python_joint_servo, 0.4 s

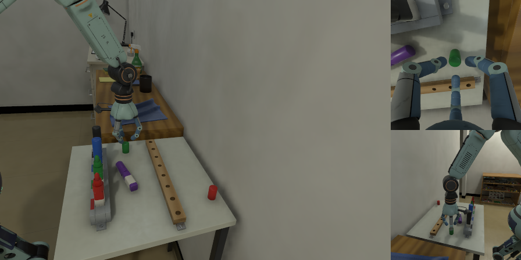R joints -21 34 108 -5 31 -26, 435 176 68, 1 0 -100, 63 78 1, 38, tips 0 -27 146, 24 14 147, -23 13 147. Torso joints 289. Base. Camera 375 -611 519, 36 81 -46, 93 -35 11
arm.servo_j([-0.369, 0.602, 1.879, -0.086, 0.540, -0.449])
arm.gripper.move(0.038)
arm.move_thumb(0.000, -0.027, 0.146)
arm.move_index(0.024, 0.014, 0.147)
arm.move_middle(-0.023, 0.013, 0.147)
torso.move(0.289)
base.move(0.000, 0.000, 0.000)

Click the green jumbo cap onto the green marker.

arm.servo_j([-0.365, 0.640, 1.879, -0.091, 0.501, -0.448])
arm.move_index(0.023, 0.013, 0.146)
arm.move_middle(-0.023, 0.013, 0.146)
